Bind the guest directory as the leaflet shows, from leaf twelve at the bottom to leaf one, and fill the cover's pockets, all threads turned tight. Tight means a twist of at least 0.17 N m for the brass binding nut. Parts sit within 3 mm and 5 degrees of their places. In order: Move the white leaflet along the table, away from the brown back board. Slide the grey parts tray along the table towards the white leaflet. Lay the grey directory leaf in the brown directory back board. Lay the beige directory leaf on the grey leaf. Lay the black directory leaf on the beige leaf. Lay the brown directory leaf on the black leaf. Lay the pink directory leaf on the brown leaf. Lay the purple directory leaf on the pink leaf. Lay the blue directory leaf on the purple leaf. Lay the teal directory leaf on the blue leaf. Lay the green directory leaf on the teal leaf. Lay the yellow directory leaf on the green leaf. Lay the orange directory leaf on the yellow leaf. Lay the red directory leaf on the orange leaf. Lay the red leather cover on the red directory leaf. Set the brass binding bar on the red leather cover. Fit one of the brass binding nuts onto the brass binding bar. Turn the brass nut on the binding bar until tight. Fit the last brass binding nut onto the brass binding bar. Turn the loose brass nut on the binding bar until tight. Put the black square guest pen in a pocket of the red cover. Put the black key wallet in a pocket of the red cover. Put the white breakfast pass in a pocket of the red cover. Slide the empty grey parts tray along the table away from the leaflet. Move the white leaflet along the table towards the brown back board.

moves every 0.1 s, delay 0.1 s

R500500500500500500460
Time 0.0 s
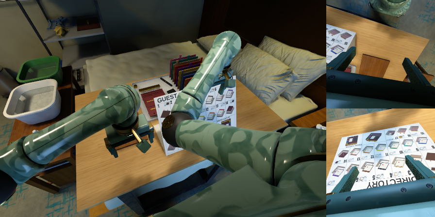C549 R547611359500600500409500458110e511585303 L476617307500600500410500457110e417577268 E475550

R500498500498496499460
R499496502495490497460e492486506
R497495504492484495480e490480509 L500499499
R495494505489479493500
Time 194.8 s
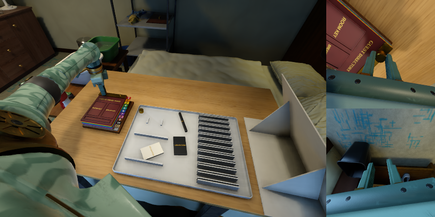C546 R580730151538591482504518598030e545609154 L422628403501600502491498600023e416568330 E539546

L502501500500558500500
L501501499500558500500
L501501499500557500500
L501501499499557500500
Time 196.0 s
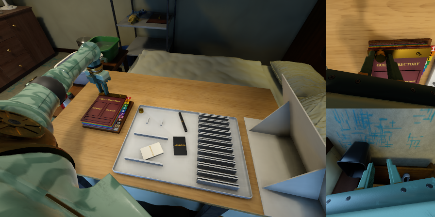C546 R580730151538591482504518598030e545609153 L423629403501600500588499453033e418569331 E539546

hold
hold
hold
L500499500500484501500
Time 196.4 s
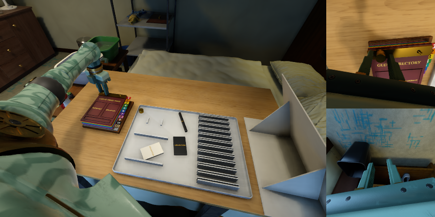C546 R580730151538591482504518598030e545609153 L423629403501600500587499451033e418569331 E539546

L500499500501467501500
L500499500501453500500
L500500500501445500500
L500500500500441500500
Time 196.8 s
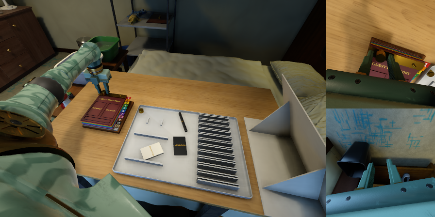C546 R580730151538591482504518598030e545609153 L423629403500600501599500513033e417569331 E539546

L500500500500440500500
L500500500500440500500
L500500500500440500500
L501499500501440500500
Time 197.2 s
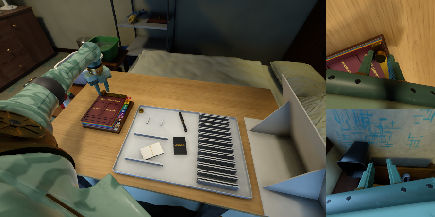C546 R580730151538591482504518598030e545609153 L423629404500600500562500578033e418569331 E539546

L501499499501440500500
L500499499500440499500
L499500500500440499500
L500500500500440500500
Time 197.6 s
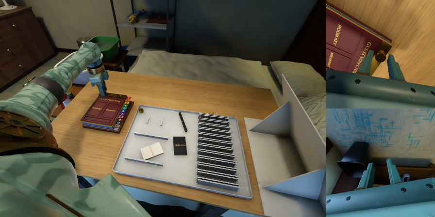C546 R580730151538591482504518598030e545609153 L423629403501600501478499598033e417569331 E539546

L500500500500440500500
L500499500500440500500
L500499499500440500500e497496500
L500500499501440500500
